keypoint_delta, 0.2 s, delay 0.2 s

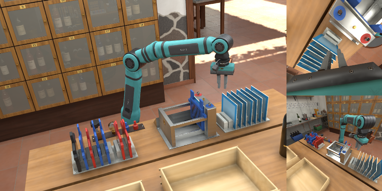R 328 694 1343, 0 100 0, -92 0 39, 20. Base. Camera 1829, -5 46 88, 99 12 0

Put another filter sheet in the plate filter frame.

R535542493501500525497500476 B500500500
